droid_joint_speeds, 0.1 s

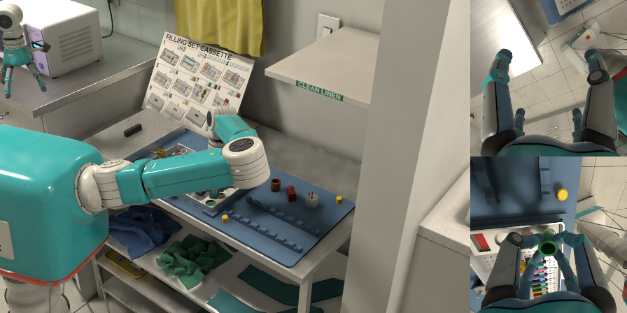R joints 85 100 -78 121 -70 85 104, 353 -403 822, -16 6 -99, -39 91 12, 23, tips 0 -19 122, 18 0 122, 0 17 122, -19 0 122. L joints 100 69 -50 106 -65 114 -22, 410 249 1010, 0 0 -100, 0 -100 0, 126, tips 0 73 123, 73 0 123, 0 -73 123, -73 0 123. Torso joints 266. Base. Camera -861 -921 1789, 78 29 -55, 35 -94 0

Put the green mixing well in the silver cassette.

[-0.50, -0.09, 0.33, 0.04, -0.14, -0.14, 0.00, 0.93, 0.000, 0.000, 0.000, 0.000, 0.000, 0.000, 0.000, 0.000, 0.000, 0.000, 0.000, 0.000, -0.05, 0.01, -0.01, 0.04, -0.02, -0.04, -0.01, 0.00, 0.000, 0.000, 0.000, 0.000, 0.000, 0.000, 0.000, 0.000, 0.000, 0.000, 0.000, 0.000, 0.017, 0.000, 0.000, 0.00]
